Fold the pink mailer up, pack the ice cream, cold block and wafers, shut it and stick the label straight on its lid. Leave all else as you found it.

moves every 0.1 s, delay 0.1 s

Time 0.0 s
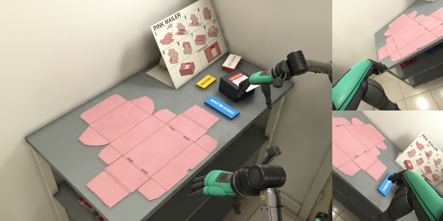C542 R583702490500600500418500557096t515488623i521606624m504606625r487607622l472604602e672691512 L537695379499600500582500443096t515512623i521394624m504394625r487393622l472396602e565695297

hold
R501497500 L501497500
R501492499e500496499 L501492499e501494500
R501485499e500490497 L502486499e502488499
R502478499501500501500e501485495 L502479499501500501500e501483499
R502474499e501481495 L502475499e501480501
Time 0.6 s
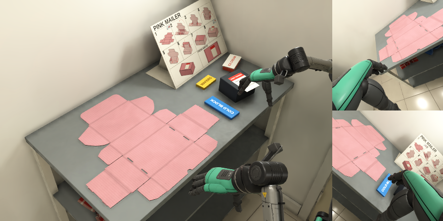C542 R584696489500600500418500557096t515488623i521606624m504606625r487607622l472604602e672687511 L537690379499600500582501443096t515512623i521394624m504394625r487393622l472396602e565691297

R501475499e502479495 L501476499e500479501
R500480499e502480495 L500480500e502481500
R500483500e503482496 L500483500e502482499
R500485500e503484496 L500484500e502483498
R500484500e504483496 L501484500e503483499
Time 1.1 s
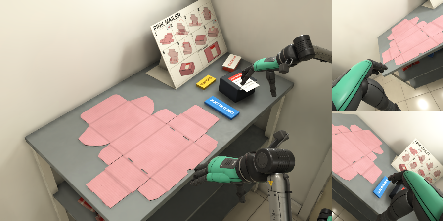C542 R584686489500600500418500557096t515488623i521606624m504606625r487607622l472604602e673677508 L537679379498600500582501443096t515512623i521394624m504394625r487393622l472396602e566682297

R500482500e504481495 L501483500e503482499
R501479500e504478495 L500480500e503479499
R501479500e504477495 L500479500e504478499
R500481500e503479495 L500480500e503480500
R499480500e503479495 L500480501e502480500
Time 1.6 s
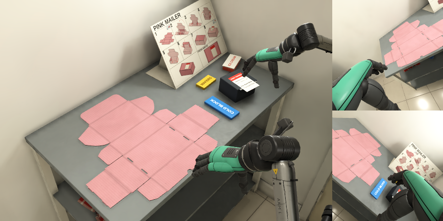C542 R584676489500600500418500557096t515488623i521606624m504606625r487607622l472604602e674667506 L538669379498600500582502443096t515512623i521394624m504394625r487393622l472396602e567671297

R499478500e504476495 L499478501e503478500
R500477500e504475495 L500476500e502477500
R501479500e503477495 L500478500e502479500
R500479500e502478496 L500479500e502480501
R499481501e502480496 L499481501e501482501
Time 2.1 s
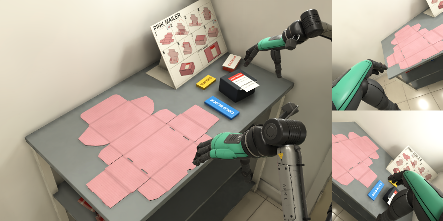C542 R584665489500600500418499557096t515488623i521606624m504606625r487607622l472604602e676655503 L537658379498600500582502443096t515512623i521394624m504394625r487393622l472396602e568660298

R499483501e501482496 L499483501e500485502
R500482501e502481496 L500483501500500499500e501484502
R500479500500500500500e502477496 L500480500e501481502
R500481500e502478496 L500480500e501482502
R500485500e502480497 L500485500e502484500
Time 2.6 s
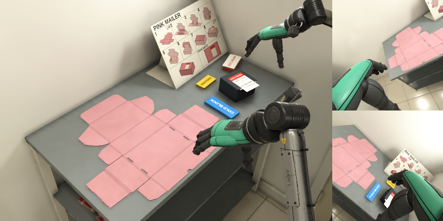C542 R584655489500600500418500557096t515488623i521606624m504606625r487607622l472604602e677644501 L537649379499600500582501443096t515512623i521394624m504394625r487393622l472396602e568652299

R499490501499500500500e502486498 L499490501e502489500
R499497501 L499497500e500496502
Le499502502
hold
hold
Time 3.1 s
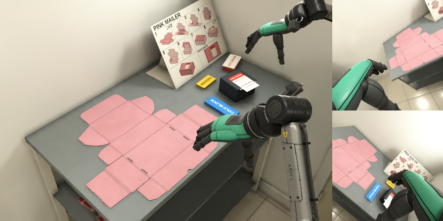C542 R583654490500600499418500557096t515488623i521606624m504606625r487607622l472604602e677641501 L537647379499600500582501443096t515512623i521394624m504394625r487393622l472396602e569650299

hold
hold
B501501500
L500499500 B505506498
B511513496
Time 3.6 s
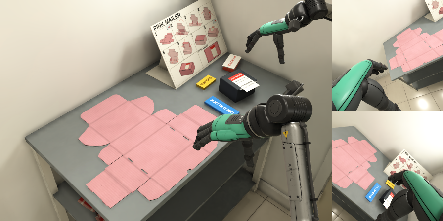C542 R583653490500600499418500557096t515488623i521606624m504606625r487607622l472604602e676641501 L537646379499600500582501443096t515512623i521394624m504394625r487393622l472396602e567650299

B518520493
B524526492
B529532490
B534537488
B538541486
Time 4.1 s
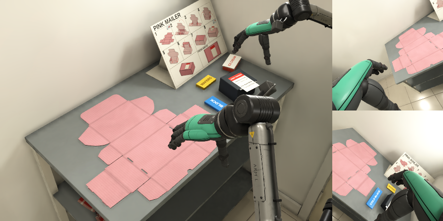C542 R568653488500600499420500560096t515488623i521606624m504606625r487607622l472604602e662641496 L518646379499600500580501440096t515512623i521394624m504394625r487393622l472396602e547650298

B541544485
B543546485
B544547484
B544548484
B543547484
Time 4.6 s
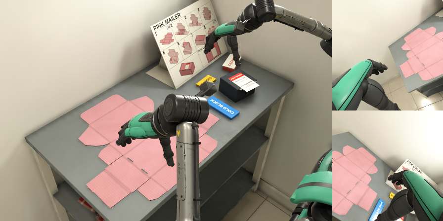C542 R543653487500600499423500564096t515488623i521606624m504606625r487607622l472604602e637641490 L487647381499600500577501436096t515512623i521394624m504394625r487393622l472396602e512650299

B542545486
B539542487
B535538488
B530533489
R503499500500500500500 B525528491
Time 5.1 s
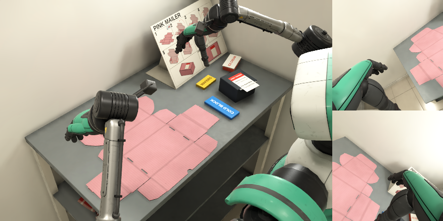C542 R520653487500600500426501568096t515488623i521606624m504606625r487607622l472604602e615641486 L459647384499600500574501433096t515512623i521394624m504394625r487393622l472396602e481650301

B519522493
B513515495
B507507497
hold
hold
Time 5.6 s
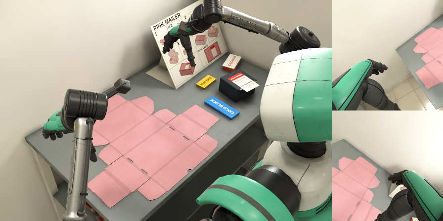C542 R513653488501600500427501569096t515488623i521606624m504606625r487607622l472604602e608641485 L451647385499600500573501431096t515512623i521394624m504394625r487393622l472396602e471650302

hold
hold
hold
hold
hold
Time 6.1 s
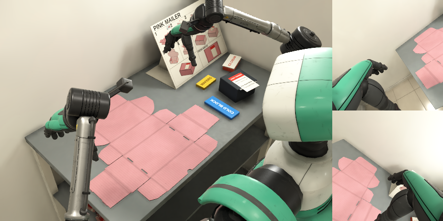C542 R513653488500600500427501569096t515488623i521606624m504606625r487607622l472604602e608641485 L451647385499600500573501431096t515512623i521394624m504394625r487393622l472396602e471650302

hold
hold
R499501498499500500500
R498504495496500501500
R496508491492500502500
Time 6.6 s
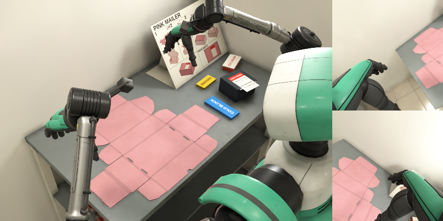C542 R513654487500600497427502569096t515488623i521606624m504606625r487607622l472604602e608642485 L452646385499600500573501431096t515512623i521394624m504394625r487393622l472396602e471650302

R495511487488500504500
R494514483484501505500
R493515478479502505500
R492516473475503506500e505512501
R491515469470504506500e507513501
